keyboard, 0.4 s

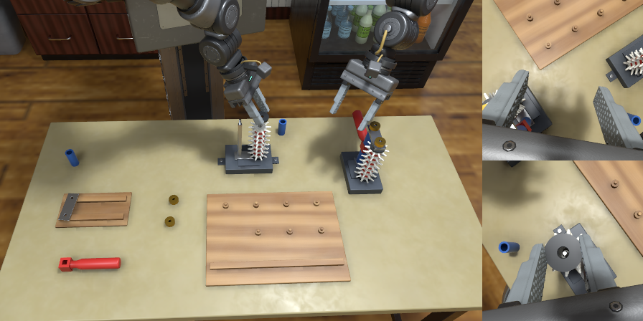R 61 716 689, 47 87 -17, -35 0 -94, 34. L 262 673 641, -34 87 -37, -73 0 68, 68. Base. Camera 1672, 1 80 60, 100 -2 0

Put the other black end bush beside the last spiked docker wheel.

R> f21 x10
